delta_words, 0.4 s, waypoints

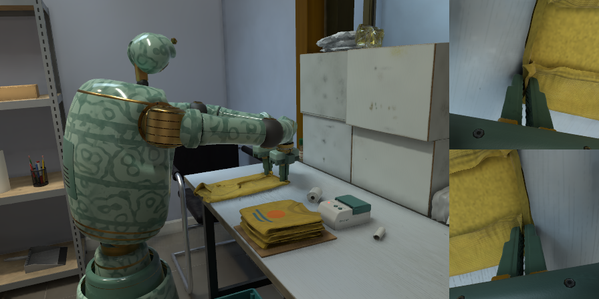R 208 460 1355, -3 100 8, 88 -1 48, 4. L 159 460 1456, 3 100 -6, -88 0 -48, 6. Base. Camera 1228, -1 24 97, 100 6 0

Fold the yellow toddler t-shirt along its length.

R left 8 up 37 near 5 ccw 1 open 2 L left 9 up 37 near 4 tipleft 1 open 1 B500500500
